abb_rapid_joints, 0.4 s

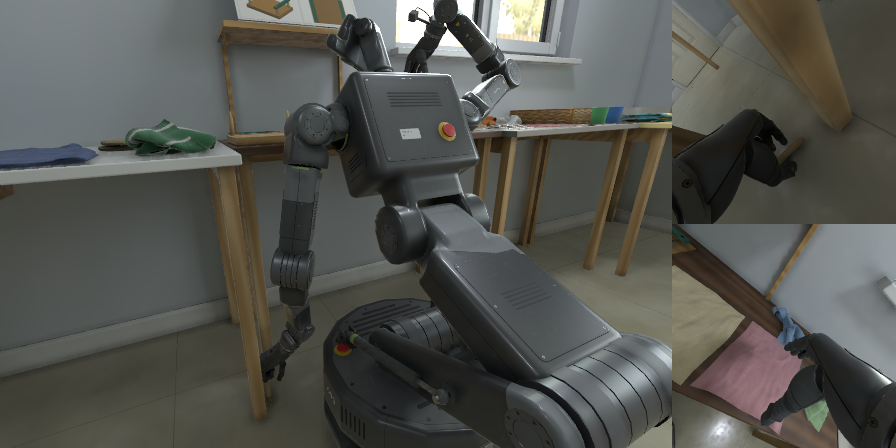R joints 169 63 -68 118 -69 115 -118, 400 -262 954, 0 0 -100, 100 0 0, 96, tips 15 -12 123, 21 106 124, 4 106 125, -13 107 122, -28 104 102. L joints 20 15 -30 47 -40 -48 137, 284 353 43, 0 0 -100, -29 -96 0, 17, tips 15 -24 124, 15 -69 125, 6 -44 74, -10 -40 66, -21 -39 59. Torso joints 5. Base. Camera -564 480 848, 87 -38 -32, -41 -91 -3
T_ROB_R: MoveAbsJ [168.6,62.5,-67.5,118.3,-68.8,115.2,-118.5], vmax, fine, tool0;
T_ROB_R: g_MoveTo 96.0;
T_ROB_R: Set_thumb [15.0,-12.1,123.1];
T_ROB_R: Set_index [21.1,105.7,124.2];
T_ROB_R: Set_middle [4.0,106.3,125.3];
T_ROB_R: Set_ring [-12.5,106.7,121.6];
T_ROB_R: Set_little [-28.1,104.4,102.2];
T_ROB_L: MoveAbsJ [19.8,15.0,-29.6,46.7,-40.0,-47.7,136.9], vmax, fine, tool0;
T_ROB_L: g_MoveTo 16.8;
T_ROB_L: Set_thumb [14.9,-24.3,124.2];
T_ROB_L: Set_index [15.0,-68.5,125.4];
T_ROB_L: Set_middle [5.7,-43.7,74.3];
T_ROB_L: Set_ring [-9.9,-39.8,65.7];
T_ROB_L: Set_little [-20.9,-38.7,59.4];
Set_torso [5.1];
Set_base [0.0,0.0,0.0];

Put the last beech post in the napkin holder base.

T_ROB_R: Set_thumb [14.9,-12.0,123.1];
T_ROB_L: MoveAbsJ [22.0,14.0,-27.8,43.2,-38.3,-47.5,137.7], vmax, fine, tool0;
T_ROB_L: g_MoveTo 17.0;
T_ROB_L: Set_thumb [15.0,-24.0,124.2];
T_ROB_L: Set_index [15.1,-69.0,125.5];
T_ROB_L: Set_middle [5.5,-43.7,74.5];
T_ROB_L: Set_ring [-9.9,-40.4,65.8];
T_ROB_L: Set_little [-21.3,-38.7,59.6];
Set_base [-0.1,-0.2,0.0];
